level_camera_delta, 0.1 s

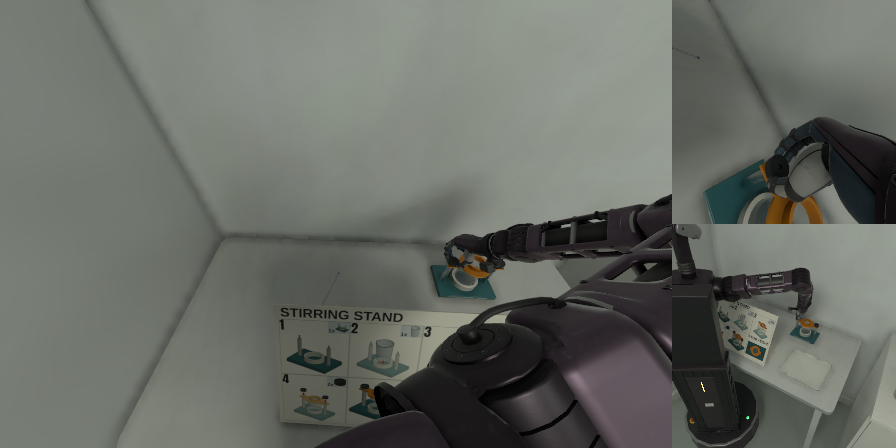R 340 537 373, 0 100 0, -43 0 90, 24, tips 12 21 104, 20 57 105, 6 57 105, -8 35 50, -18 34 45. Base. Head -30 46. Camera 662, 0 72 69, 100 0 0

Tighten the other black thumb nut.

R500500500500522500485t504508499i499496499m500495498r500501499l500500499 B500500500
